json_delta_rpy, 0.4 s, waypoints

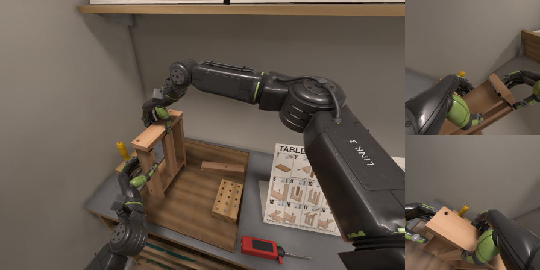R 592 30 309, 1 3 -100, 58 82 3, 55, tips 14 9 124, 21 78 125, 3 79 125, -13 79 122, -28 74 109. L 516 82 226, 80 -60 1, -60 -80 -1, 53, tips 15 -12 124, 22 -80 125, 4 -81 125, -12 -81 121, -27 -76 109. Base. Head -13 38. Camera 108 -19 635, 77 -17 -61, -22 -98 0

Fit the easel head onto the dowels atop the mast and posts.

{"right": {"position": {"x": 0.0, "y": -0.4, "z": -2.6}, "rotation": {"roll": -0.1, "pitch": 0.0, "yaw": -0.2}, "grip": 0.82, "thumb": {"thumb_x": 1.0, "thumb_y": -9.6, "thumb_z": -0.7}, "index": {"index_x": 0.0, "index_y": 13.4, "index_z": 0.0}, "middle": {"middle_x": 0.0, "middle_y": 13.2, "middle_z": 0.0}, "ring": {"ring_x": 0.0, "ring_y": 11.6, "ring_z": 0.0}, "little": {"little_x": -0.5, "little_y": 18.2, "little_z": -1.0}}, "left": {"position": {"x": 0.6, "y": -0.4, "z": 0.0}, "grip": 0.40, "thumb": {"thumb_x": 4.8, "thumb_y": -53.0, "thumb_z": -20.1}, "index": {"index_x": -1.4, "index_y": 30.7, "index_z": -9.0}, "middle": {"middle_x": -0.2, "middle_y": 16.8, "middle_z": -4.1}, "ring": {"ring_x": 1.0, "ring_y": 7.0, "ring_z": 0.0}, "little": {"little_x": -0.1, "little_y": -0.3, "little_z": 0.0}}, "base": {"forward": 0.0, "left": 0.2, "turn_left": 0.0}}
